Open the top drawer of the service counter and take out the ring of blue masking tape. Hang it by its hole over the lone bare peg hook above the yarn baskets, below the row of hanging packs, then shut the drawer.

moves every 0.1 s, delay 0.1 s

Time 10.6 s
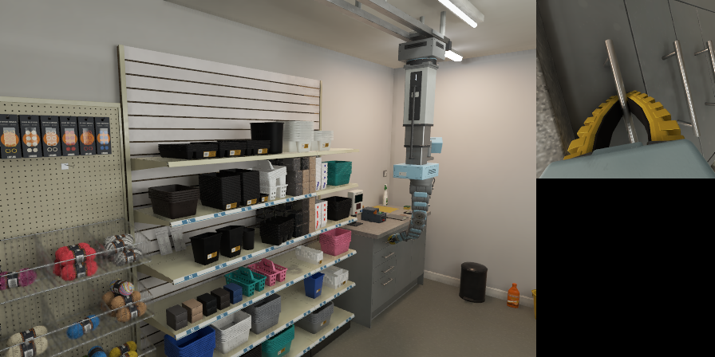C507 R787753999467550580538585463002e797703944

R527500473
R536500464
R540501461498500499500
R539501462497500498500
R538500462498500497500
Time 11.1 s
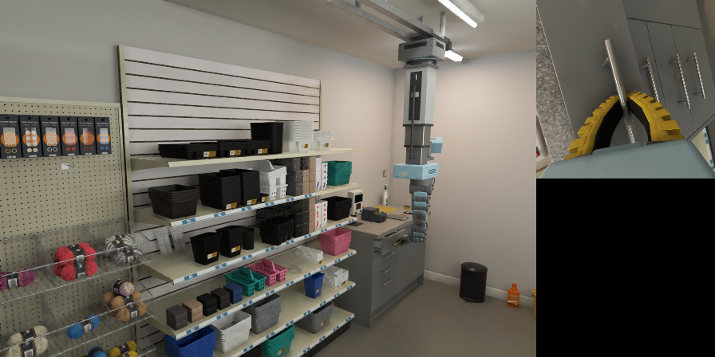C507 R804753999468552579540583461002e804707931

R540500461498500497500
R540500460497500497500e523501468
R540500460497500497500e524500469
R539500461498500497500e522499471
R539500461498500497500
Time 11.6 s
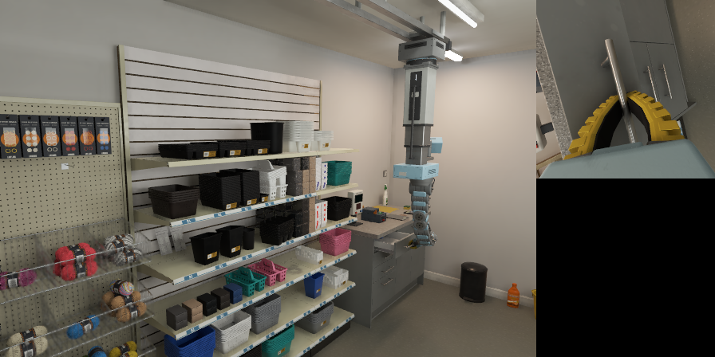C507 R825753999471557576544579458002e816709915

R540500460497500497500
R540500460497501497500
R540500460497501497500
R539500461497500497500
R539500461497500497500
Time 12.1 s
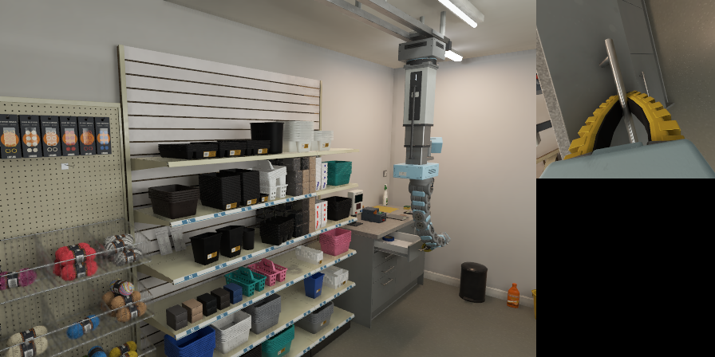C507 R847754992474563573548574454002e827707901

R540499460498500497500
R538499461498500497500
R536499463497501497500
R529499470
R521499478499500498500
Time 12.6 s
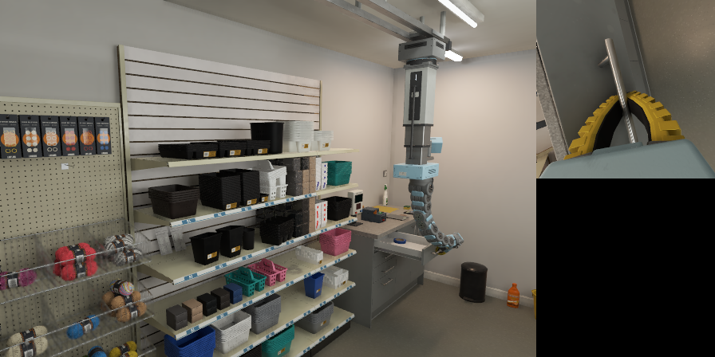C507 R868754973477567571552570451001e839703890

R511499488
R504498495
hold
hold
R500498499499501500525
hold
